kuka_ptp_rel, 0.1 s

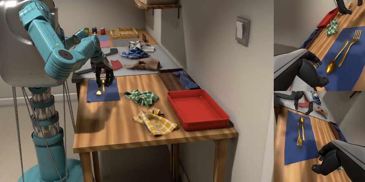R joints 35 60 -57 140 41 -73 34, 319 -186 99, -15 -11 -98, 79 58 -19, 26, tips 15 27 125, 21 67 126, 4 67 125. L joints 11 38 -46 139 8 -81 39, 327 122 71, 0 0 -100, -93 37 0, 46, tips 15 -16 124, 21 -77 126, 4 -78 126. Torso joints 343. Base. Camera 225 -1583 603, 17 92 -37, 98 -19 -3

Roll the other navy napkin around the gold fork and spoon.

R: GRIP(25.8)
L: SET_index({index_x 0.0, index_y -1.0, index_z 0.0})
